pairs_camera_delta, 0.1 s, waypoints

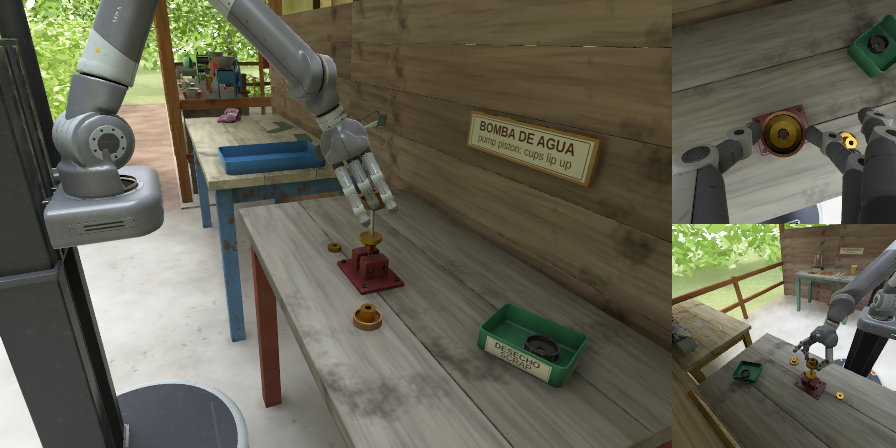R 77 -63 923, 46 80 38, 5 40 -91, 53, tips 0 -40 176, 30 98 175, 0 36 178, -30 95 176. Camera 1334, 1 -92 -40

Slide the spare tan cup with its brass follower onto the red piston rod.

position x=-1 y=+9 z=+4 rotation rx=-0.1 ry=+0.5 rz=-0.3 grip=-15 thumb thumb_x=+0 thumb_y=+7 thumb_z=-1 index index_x=+0 index_y=+0 index_z=+0 middle middle_x=+0 middle_y=-11 middle_z=-2 ring ring_x=+0 ring_y=+0 ring_z=+0
